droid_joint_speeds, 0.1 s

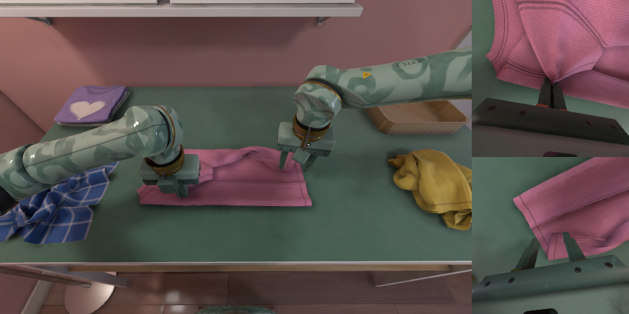R joints 117 34 -118 110 -107 80 -121, 473 -149 52, 0 0 -100, 17 98 0, 49. L joints 72 36 -70 123 116 -130 -53, 409 132 30, 1 0 -100, 1 -100 0, 3. Torso joints 250. Base. Head 0 52. Camera 180 0 457, 62 0 -78, 0 -100 0

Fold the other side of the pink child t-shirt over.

[0.00, 0.00, 0.00, 0.00, 0.00, 0.00, 0.00, 0.56, 0.00, 0.00, 0.00, 0.00, 0.00, 0.00, 0.00, 0.95, 0.000, 0.000, 0.000, 0.00, 0.00, 0.00]
